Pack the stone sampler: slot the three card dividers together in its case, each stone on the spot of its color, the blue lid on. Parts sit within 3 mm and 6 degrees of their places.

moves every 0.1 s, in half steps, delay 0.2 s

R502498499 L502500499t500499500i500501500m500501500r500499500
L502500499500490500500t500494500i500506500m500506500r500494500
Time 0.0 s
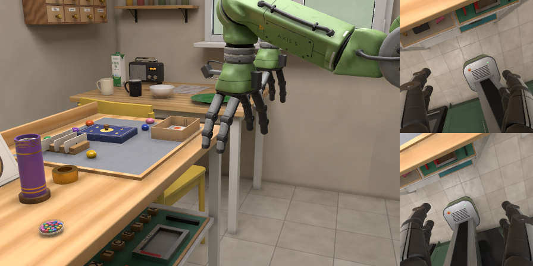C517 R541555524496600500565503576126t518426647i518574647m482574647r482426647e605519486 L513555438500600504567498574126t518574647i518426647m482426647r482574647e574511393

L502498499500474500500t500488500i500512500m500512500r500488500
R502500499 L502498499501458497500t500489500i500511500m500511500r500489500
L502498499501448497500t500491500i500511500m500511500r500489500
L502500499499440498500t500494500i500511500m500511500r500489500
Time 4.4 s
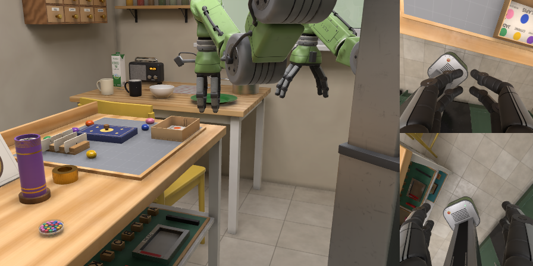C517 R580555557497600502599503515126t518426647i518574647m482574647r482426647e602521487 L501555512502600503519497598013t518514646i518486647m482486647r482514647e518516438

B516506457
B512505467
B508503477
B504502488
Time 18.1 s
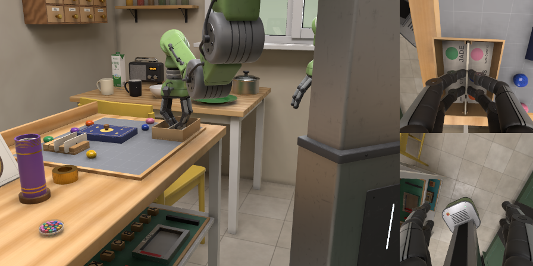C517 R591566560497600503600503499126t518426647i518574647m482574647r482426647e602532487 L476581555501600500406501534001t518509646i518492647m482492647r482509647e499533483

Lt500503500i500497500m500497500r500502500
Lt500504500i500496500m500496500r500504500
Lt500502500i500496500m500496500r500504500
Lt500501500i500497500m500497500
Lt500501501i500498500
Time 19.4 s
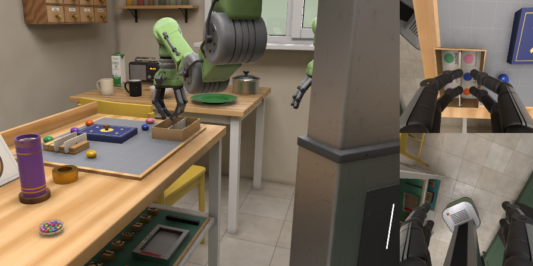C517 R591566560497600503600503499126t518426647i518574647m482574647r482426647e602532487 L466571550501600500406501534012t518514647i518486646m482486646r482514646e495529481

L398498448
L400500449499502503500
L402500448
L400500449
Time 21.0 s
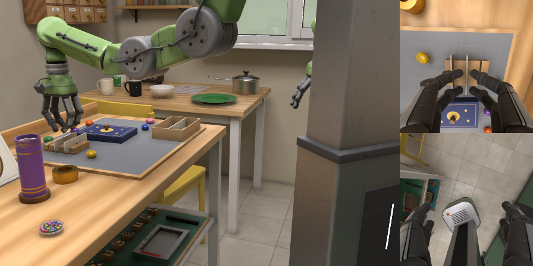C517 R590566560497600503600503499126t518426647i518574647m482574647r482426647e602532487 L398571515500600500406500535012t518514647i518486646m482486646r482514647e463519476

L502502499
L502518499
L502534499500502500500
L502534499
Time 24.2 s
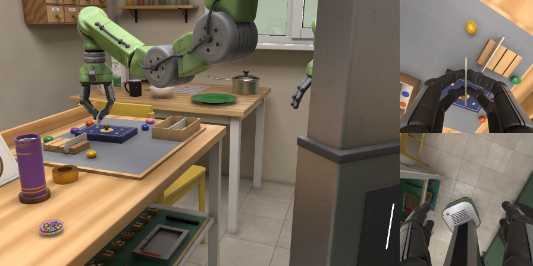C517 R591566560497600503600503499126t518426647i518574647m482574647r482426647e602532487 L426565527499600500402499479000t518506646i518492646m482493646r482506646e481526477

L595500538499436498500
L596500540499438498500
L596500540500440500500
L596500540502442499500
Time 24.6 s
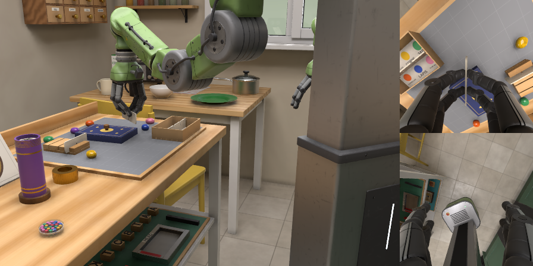C517 R591566560497600503600503499126t518426647i518574647m482574647r482426647e602532487 L446565536499600500423499436000t518506646i518492646m482493646r482506646e490528478

L595502538501448497500
L589508534501458497500
L565520524500472500500
L540528515500484500500
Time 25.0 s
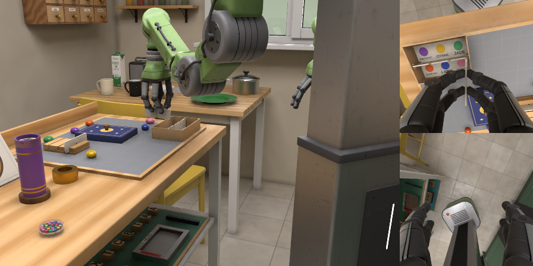C517 R591566560497600503600503499126t518426647i518574647m482574647r482426647e602532487 L467566545500600500455500411000t518506646i518492646m482493646r482506646e497531480

L517518507501492497500
hold
hold
hold
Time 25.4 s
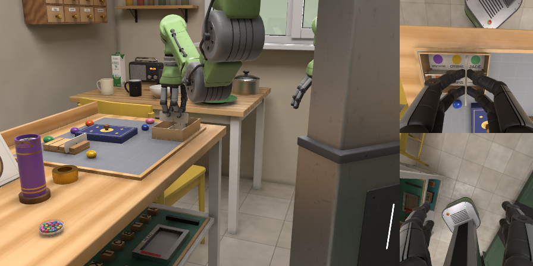C517 R591566560497600503600503499126t518426647i518574647m482574647r482426647e602532487 L474570549500600500466500406000t518506646i518492646m482493646r482506646e499534481

L501500497
L499504498501502502500
L497506499501504502500
L499508498
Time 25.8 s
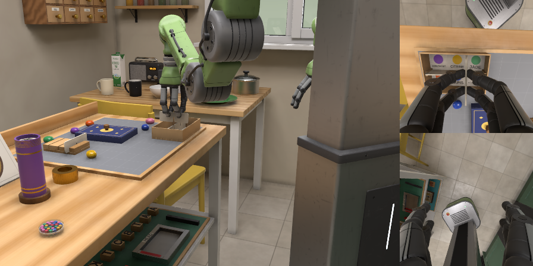C517 R591566560497600503600503499126t518426647i518574647m482574647r482426647e602532487 L474570548500600500465500406000t518506646i518492646m482493646r482506646e499535481

L499508498
L501510497
L501510497
L501510497
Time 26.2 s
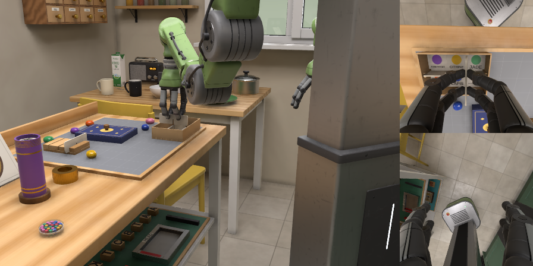C517 R591566560497600503600503499126t518426647i518574647m482574647r482426647e602532487 L474572549500600500464500407000t518506646i518492646m482493646r482506646e499536480

L499510498
L499510498
L501510497
L501512497
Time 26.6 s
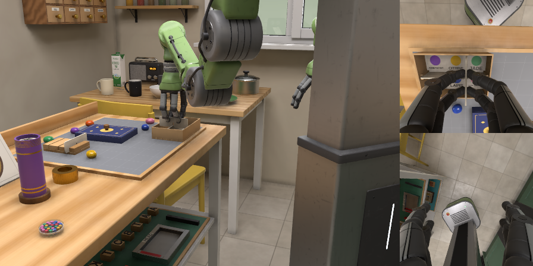C517 R591566560497600503600503499126t518426647i518574647m482574647r482426647e602532487 L474575549500600500464500407000t518506646i518492646m482493646r482506646e499537480

L499512498
L499512498
L501512497
L501510497
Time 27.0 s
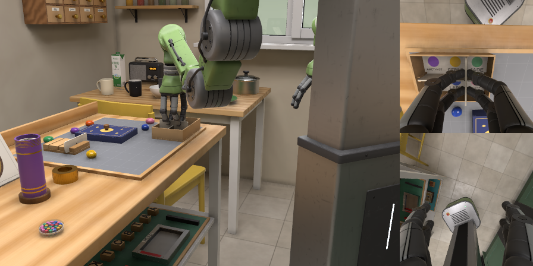C517 R591566560497600503600503499126t518426647i518574647m482574647r482426647e602532487 L474577549500600500464500407000t518506646i518492646m482493646r482506646e499538479

L501512497
L501512497
L499510498
L499506498
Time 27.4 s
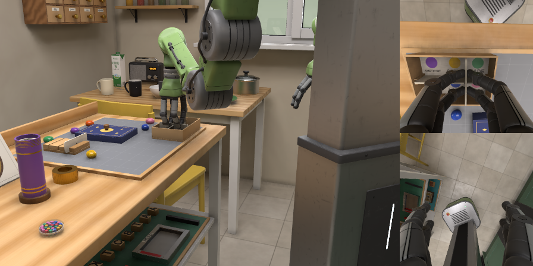C517 R591566560497600503600503499126t518426647i518574647m482574647r482426647e602532487 L474580549500600500464500407000t518506646i518492646m482493646r482506646e500539479

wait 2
L499498498
hold
Li500519490m500518491r500482491
hold
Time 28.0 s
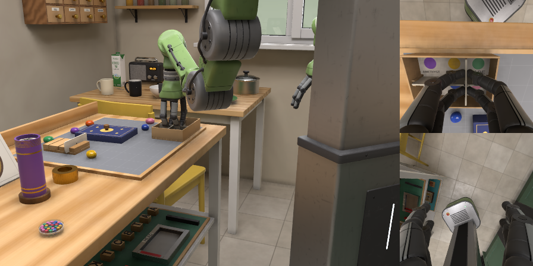C517 R591566560497600503600503499126t518426647i518574647m482574647r482426647e602532487 L474581549500600500464500407000t518506646i518492646m482492646r482507646e500539479

Lt500492496i500512494m500511495r500489495
Lt500499499i500502499m500502499r500498499
Lt500501500i500499500m500499500r500501500
L502500499t500501500i500499500m500499500r500501500
Lt500502500i500498500m500498500r500502500
Lt500502500i500498500m500498500r500502500
Lt500506500i500495500m500495500r500505500
Li500496500m500496500
hold
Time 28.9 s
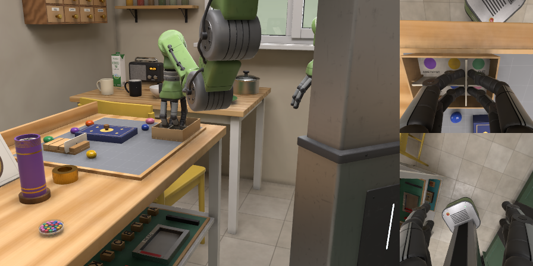C517 R591566560497600503600503499126t518426647i518574647m482574647r482426647e602532487 L474581549500600500464500407006t518510646i518488646m482489646r482511646e500539479

hold
L499494498r500501500
L500482496
L494468492500506500500
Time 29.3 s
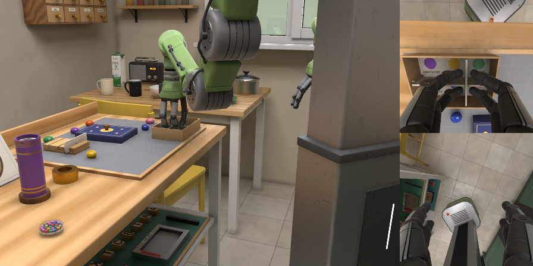C517 R591566560497600503600503499126t518426647i518574647m482574647r482426647e602532487 L474580549500600500464500407013t518514646i518486646m482486646r482514646e500539479

L474452485500518500500
L451450472500532500500
L426470460500546500500
L412492454500556500500
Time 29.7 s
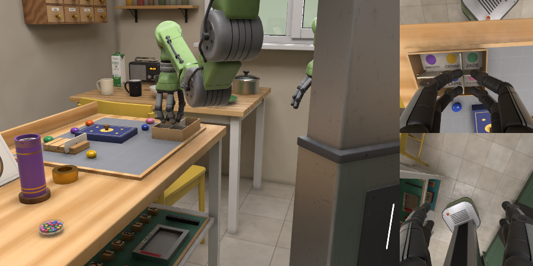C517 R591566560497600503600503499126t518426647i518574647m482574647r482426647e602532487 L468572545500600501452500412013t518514646i518486646m482486646r482514646e497536479

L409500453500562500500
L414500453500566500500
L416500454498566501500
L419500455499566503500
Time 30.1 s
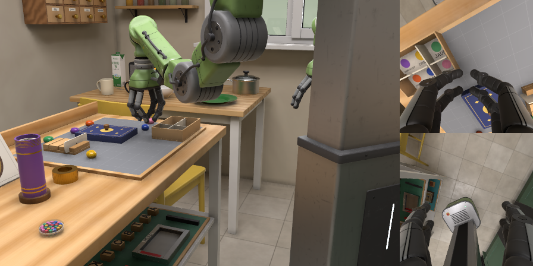C517 R591566560497600503600503499126t518426647i518574647m482574647r482426647e602532487 L449571536501600501418501442013t518514646i518486646m482486646r482514646e491533475

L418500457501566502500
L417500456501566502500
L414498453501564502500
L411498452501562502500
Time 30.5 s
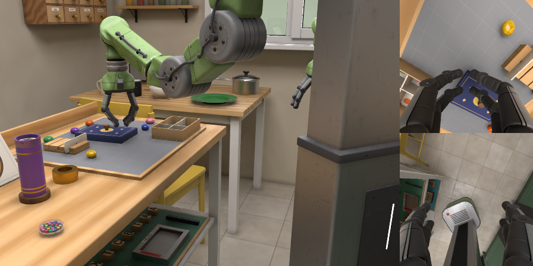C517 R591566560497600503600503499126t518426647i518574647m482574647r482426647e602532487 L431571526501600501401501488013t518514646i518486646m482486646r482514646e484529474

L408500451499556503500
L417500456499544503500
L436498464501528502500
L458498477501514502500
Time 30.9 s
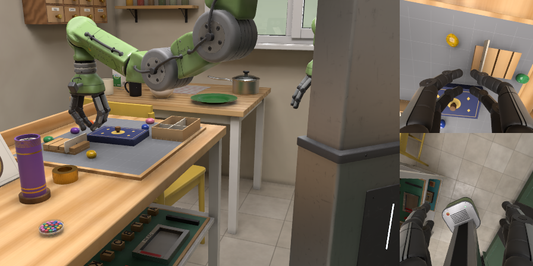C517 R590566560497600503600503499126t518426647i518574647m482574647r482426647e602532487 L412571516501600500404501529013t518514646i518486646m482486646r482514646e474524473

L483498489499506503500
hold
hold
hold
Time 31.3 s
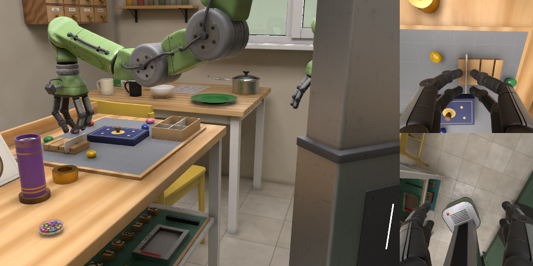C517 R590566560497600503600503499126t518426647i518574647m482574647r482426647e602532487 L406571513501600500406500535013t518514646i518486646m482486646r482514646e470523473

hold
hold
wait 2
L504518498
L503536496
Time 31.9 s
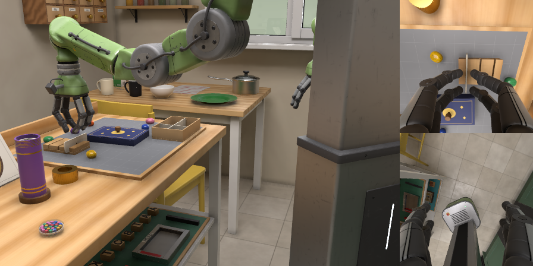C517 R590566560497600503600503499126t518426647i518574647m482574647r482426647e602532487 L406571513500600500406500535013t518514646i518486646m482486646r482514646e470523473

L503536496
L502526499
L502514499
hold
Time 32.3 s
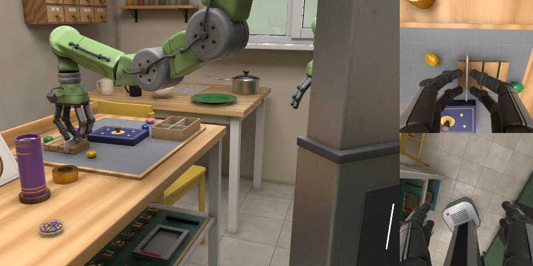C517 R590566560497600503600503499126t518426647i518574647m482574647r482426647e602532487 L406579513500600500406500535013t518514646i518486646m482486646r482514646e471526472

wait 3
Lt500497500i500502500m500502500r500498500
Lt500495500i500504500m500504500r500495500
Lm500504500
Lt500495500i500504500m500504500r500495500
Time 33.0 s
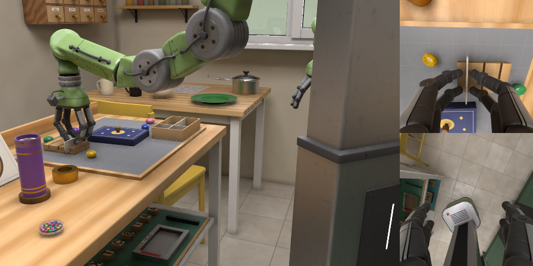C517 R591566560497600503600503499126t518426647i518574647m482574647r482426647e602532487 L406579513500600500406500535010t518513647i518486646m482487646r482513646e471526472

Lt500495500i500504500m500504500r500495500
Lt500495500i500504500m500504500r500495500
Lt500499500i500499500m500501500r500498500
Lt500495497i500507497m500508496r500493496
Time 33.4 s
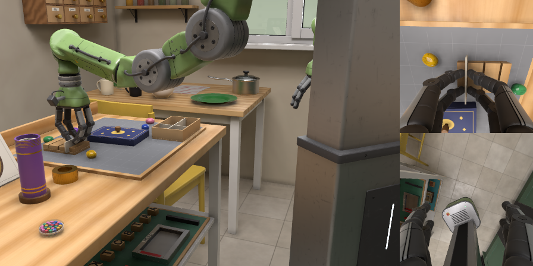C517 R591566560497600503600503499126t518426647i518574647m482574647r482426647e602532487 L406579513500600500406500535001t518507647i518490646m482491647r482508647e471526472

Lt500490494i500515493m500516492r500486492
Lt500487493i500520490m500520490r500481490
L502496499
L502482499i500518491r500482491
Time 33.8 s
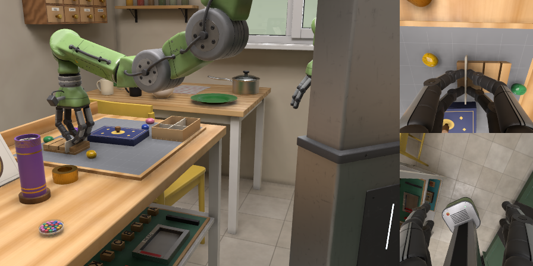C517 R590566560497600503600503499126t518426647i518574647m482574647r482426647e602532487 L406579513500600500406500535000t518506646i518492646m482492646r482506646e471526472

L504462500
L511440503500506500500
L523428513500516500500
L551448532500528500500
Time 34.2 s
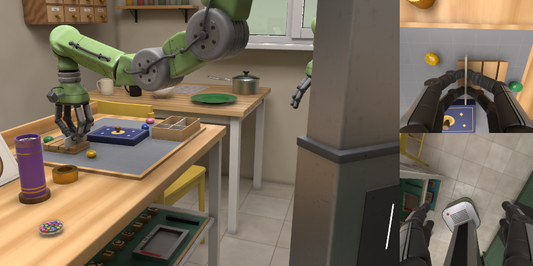C517 R590566560497600503600503499126t518426647i518574647m482574647r482426647e602532487 L406574513500600500406500535000t518506646i518492646m482493646r482506646e471524472

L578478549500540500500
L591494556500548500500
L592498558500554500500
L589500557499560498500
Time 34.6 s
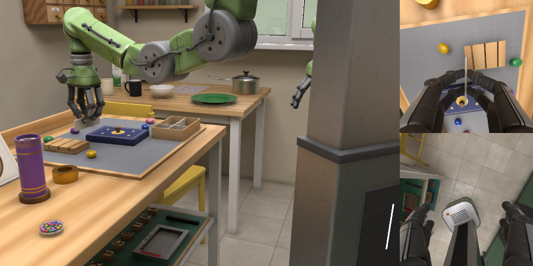C517 R591566560497600503600503499126t518426647i518574647m482574647r482426647e602532487 L419565521500600500418499557000t518506646i518492646m482493646r482506646e479522474

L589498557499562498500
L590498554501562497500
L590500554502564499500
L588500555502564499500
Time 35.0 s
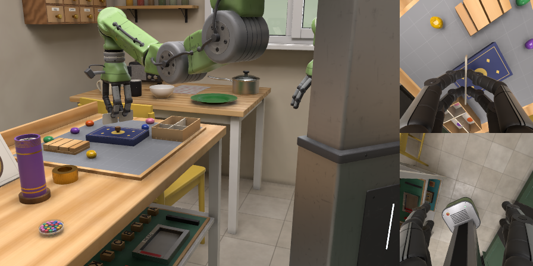C517 R591566560497600503600503499126t518426647i518574647m482574647r482426647e602532487 L438565534500600500451500587000t518506646i518492646m482493646r482506646e487522477

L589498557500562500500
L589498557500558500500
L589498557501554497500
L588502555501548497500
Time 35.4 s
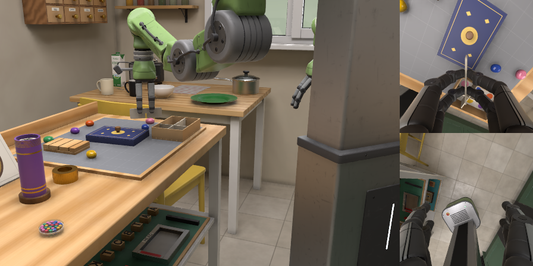C517 R591566560497600503600503499126t518426647i518574647m482574647r482426647e602532487 L457565547499600499496501600000t518506646i518492646m482493646r482506646e494521482

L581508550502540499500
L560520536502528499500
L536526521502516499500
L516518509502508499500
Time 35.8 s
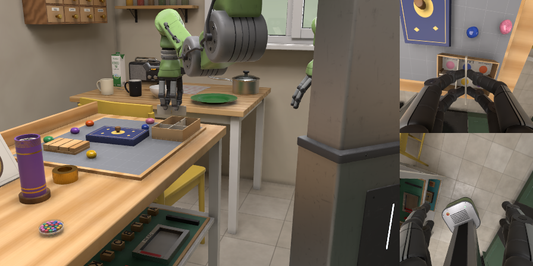C517 R591566560497600503600503499126t518426647i518574647m482574647r482426647e602532487 L475567559500600499530501595000t518506646i518492646m482493646r482506646e499520487

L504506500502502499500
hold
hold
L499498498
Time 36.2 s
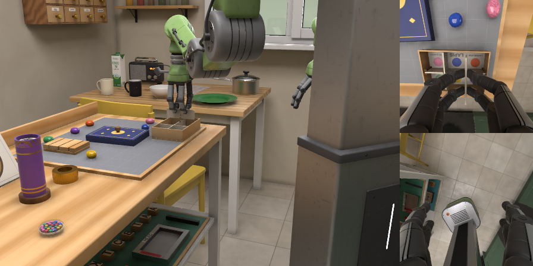C517 R591566560497600503600503499126t518426647i518574647m482574647r482426647e602532487 L479570561500600500535500594000t518506646i518492646m482493646r482506646e500521488

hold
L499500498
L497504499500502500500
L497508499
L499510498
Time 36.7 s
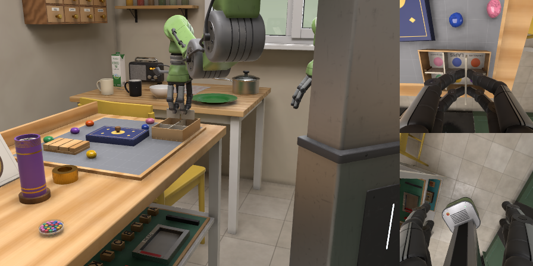C517 R591566560497600503600503499126t518426647i518574647m482574647r482426647e602532487 L478570561500600500535500594000t518506646i518492646m482493646r482506646e499521488

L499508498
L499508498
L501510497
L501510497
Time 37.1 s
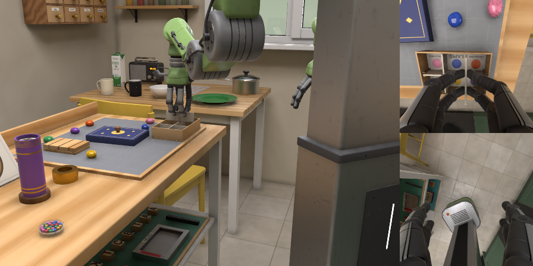C517 R591566560497600503600503499126t518426647i518574647m482574647r482426647e602532487 L478573561500600500536500593000t518506646i518492646m482493646r482506646e499522488

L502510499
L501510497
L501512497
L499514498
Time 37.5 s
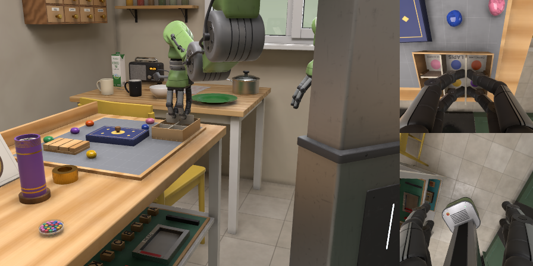C517 R591566560497600503600503499126t518426647i518574647m482574647r482426647e602532487 L478575561500600500536500593000t518506646i518492646m482493646r482506646e499523488

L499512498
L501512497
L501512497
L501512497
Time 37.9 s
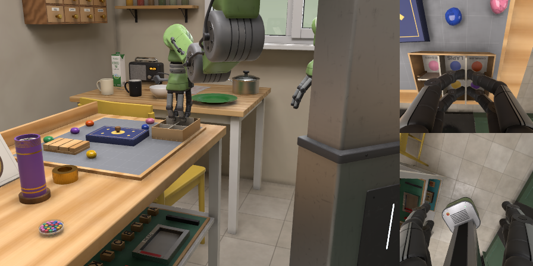C517 R591566560497600503600503499126t518426647i518574647m482574647r482426647e602532487 L478577561500600500536500593000t518506646i518492646m482493646r482506646e499524487

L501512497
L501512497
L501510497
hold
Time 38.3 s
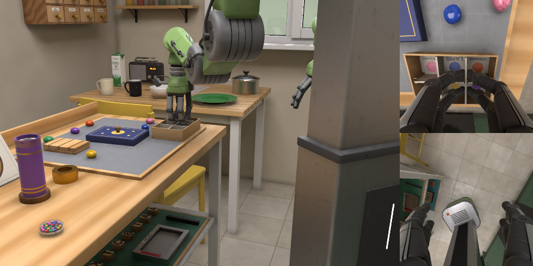C517 R591566560497600503600503499126t518426647i518574647m482574647r482426647e602532487 L478580561500600500536500593000t518506646i518492646m482493646r482506646e499525487

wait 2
Lt500494497i500509496m500509496r500491496
Lt500499500i500501500m500501500r500499500
Lt500501500i500499500m500499500r500501500
Lt500502500i500499500m500499500r500501500
Li500498500m500498500r500502500
